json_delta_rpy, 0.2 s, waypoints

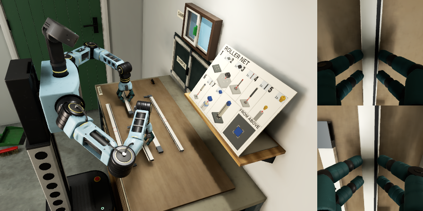R 388 -197 53, 0 0 -100, -100 -4 0, 19, tips 18 -18 130, 19 18 130, -19 18 130, -19 -17 130. L 392 204 53, 0 0 -100, 100 -1 0, 19, tips 18 18 130, 19 -17 130, -19 -17 130, -19 18 130. Base. Camera 122 -1026 937, 30 74 -60, 94 -34 6

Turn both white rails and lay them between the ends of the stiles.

{"right": {"position": {"x": 18.7, "y": -39.4, "z": 19.2}, "rotation": {"roll": 0.0, "pitch": 0.1, "yaw": -5.3}, "grip": 0.04, "thumb": {"thumb_x": 0.0, "thumb_y": 13.8, "thumb_z": -5.4}, "index": {"index_x": 0.0, "index_y": -21.3, "index_z": -9.2}, "middle": {"middle_x": 0.0, "middle_y": -22.4, "middle_z": -9.6}, "ring": {"ring_x": 0.0, "ring_y": 22.1, "ring_z": -9.5}}, "left": {"position": {"x": 2.3, "y": 46.7, "z": 19.2}, "rotation": {"roll": 0.2, "pitch": 0.0, "yaw": -5.5}, "grip": 0.04, "thumb": {"thumb_x": 0.0, "thumb_y": -13.1, "thumb_z": -4.5}, "index": {"index_x": 0.0, "index_y": 20.4, "index_z": -8.5}, "middle": {"middle_x": 0.0, "middle_y": 21.9, "middle_z": -9.6}, "ring": {"ring_x": 0.0, "ring_y": -21.8, "ring_z": -9.7}}}
